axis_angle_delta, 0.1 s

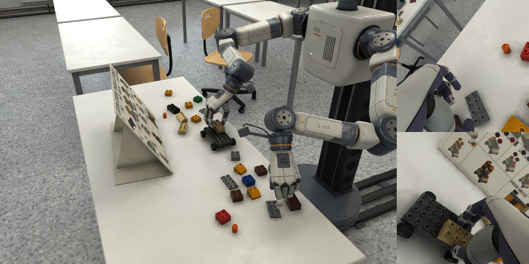R 587 -8 815, 0 0 -100, 100 -1 0, 25, tips 15 26 124, 24 66 125, 6 66 125, -10 42 56, -22 42 51. L 615 419 809, 0 -1 -100, -38 -93 1, 35, tips 15 -13 111, 15 -81 113, 6 -44 74, -10 -40 66, -21 -39 60. Base. Camera 1066 959 1455, -32 -78 -53, -92 39 -2

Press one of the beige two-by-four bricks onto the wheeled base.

right position: 0.0 0.0 -0.1; gripper: 1.1; thumb: 0.3 3.2 -1.3; index: -0.2 -1.7 -0.5; middle: -0.1 -1.6 -0.6; ring: 0.0 0.0 0.1; little: 0.0 0.0 0.0
left position: 0.0 0.0 0.0; gripper: 3.1; thumb: 0.0 -0.4 -0.1; index: 0.0 0.4 -0.1; middle: 0.0 0.0 -0.1; ring: 0.0 0.0 0.0; little: -0.1 0.0 -0.1
base: 0.0 0.0 0.0
